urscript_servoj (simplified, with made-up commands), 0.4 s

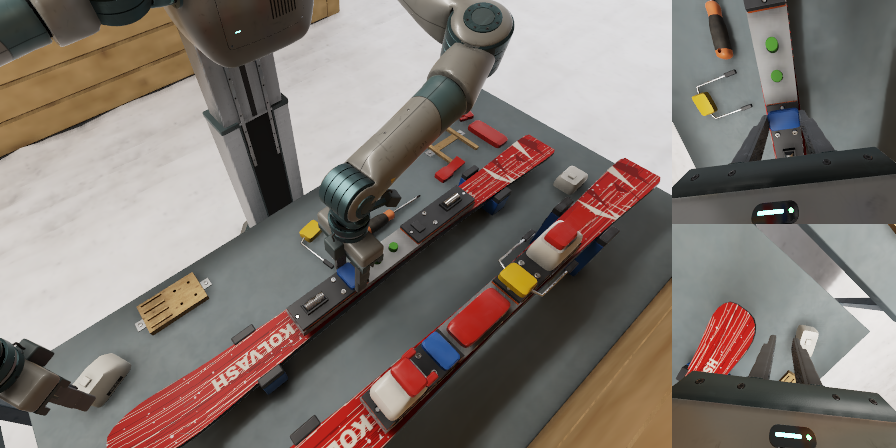R joints 78 85 -101 95 87 -68 -109, 447 -643 146, 0 0 -100, -87 -49 0, 29. L joints 78 -2 -104 81 80 -75 -5, 547 -134 109, 0 0 -100, 100 -1 0, 54. Torso joints 892. Base. Camera 833 -361 801, -48 33 -81, 62 78 -4
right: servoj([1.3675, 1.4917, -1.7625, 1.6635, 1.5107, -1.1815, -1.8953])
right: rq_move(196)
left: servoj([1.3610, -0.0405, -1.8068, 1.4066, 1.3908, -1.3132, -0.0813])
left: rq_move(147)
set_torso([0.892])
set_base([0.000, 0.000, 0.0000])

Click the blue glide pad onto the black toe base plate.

right: servoj([1.3664, 1.4842, -1.7631, 1.6508, 1.5158, -1.1818, -1.9017])
left: servoj([1.3299, -0.0511, -1.8203, 1.3675, 1.3723, -1.2947, -0.1001])
left: rq_move(166)
set_base([0.000, 0.000, 0.0001])
